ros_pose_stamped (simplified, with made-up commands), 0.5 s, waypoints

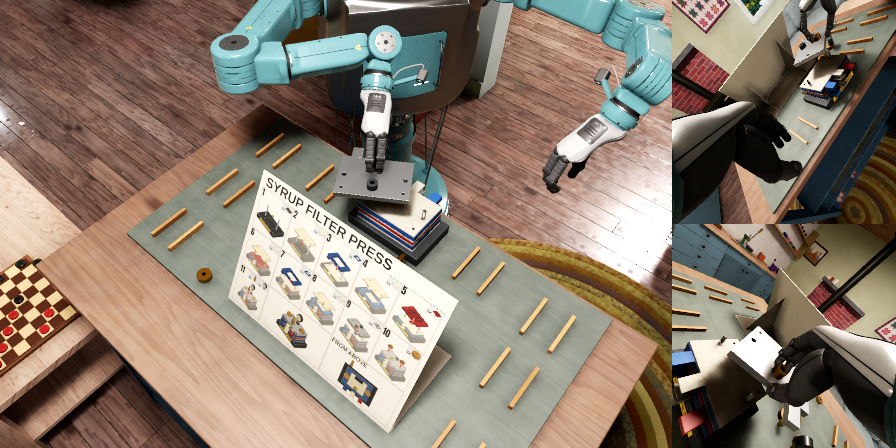R 511 -117 185, 25 -7 -97, 93 -28 26, 27, tips 16 25 124, 25 67 125, 6 67 125. L 621 219 209, 0 0 -100, -41 91 0, 34, tips 15 -22 124, 21 -71 125, 4 -71 125. Base. Camera 1297 -248 1012, -61 3 -79, 10 99 -3
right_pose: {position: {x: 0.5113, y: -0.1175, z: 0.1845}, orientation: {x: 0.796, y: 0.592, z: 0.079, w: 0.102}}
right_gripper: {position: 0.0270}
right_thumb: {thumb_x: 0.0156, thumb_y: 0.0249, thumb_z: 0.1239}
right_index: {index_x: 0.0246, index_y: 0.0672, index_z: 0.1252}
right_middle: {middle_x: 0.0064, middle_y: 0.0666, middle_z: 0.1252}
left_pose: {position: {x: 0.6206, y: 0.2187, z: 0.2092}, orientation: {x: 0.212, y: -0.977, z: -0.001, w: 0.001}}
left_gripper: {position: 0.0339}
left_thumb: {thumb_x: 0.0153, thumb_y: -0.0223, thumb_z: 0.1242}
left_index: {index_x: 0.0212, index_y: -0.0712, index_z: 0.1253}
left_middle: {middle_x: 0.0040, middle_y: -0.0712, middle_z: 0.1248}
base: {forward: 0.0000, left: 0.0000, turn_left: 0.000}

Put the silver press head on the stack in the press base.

right_pose: {position: {x: 0.4927, y: -0.0825, z: 0.1616}, orientation: {x: 0.921, y: 0.366, z: 0.049, w: 0.123}}
right_gripper: {position: 0.0120}
right_thumb: {thumb_x: 0.0176, thumb_y: 0.0448, thumb_z: 0.1179}
right_index: {index_x: 0.0225, index_y: 0.0577, index_z: 0.1224}
right_middle: {middle_x: 0.0058, middle_y: 0.0571, middle_z: 0.1214}
left_pose: {position: {x: 0.6202, y: 0.2189, z: 0.2096}, orientation: {x: 0.212, y: -0.977, z: -0.001, w: 0.001}}
left_gripper: {position: 0.0340}
left_thumb: {thumb_x: 0.0154, thumb_y: -0.0220, thumb_z: 0.1242}
left_index: {index_x: 0.0212, index_y: -0.0713, index_z: 0.1252}
left_middle: {middle_x: 0.0041, middle_y: -0.0707, middle_z: 0.1247}
